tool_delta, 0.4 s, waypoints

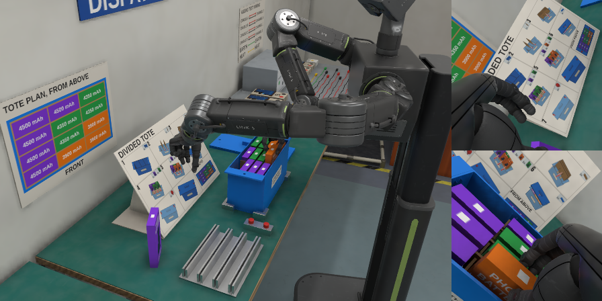R 170 666 1262, -1 100 1, -93 -1 37, 16, tips 13 24 104, 20 53 105, 5 52 106, -9 34 49, -17 32 45. L -84 537 937, 0 100 0, 52 0 -85, 36, tips 12 -15 104, 20 -64 105, 5 -63 105, -8 -34 55, -18 -33 50. Base. Camera 839, 1 47 88, 100 -2 0

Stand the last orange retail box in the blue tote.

R500500501500500500485t502519494i499491497m500490496r500500500l500501500 L500500500500500500501t500501500i500500500m500500500r500500499l500500500 B500500500
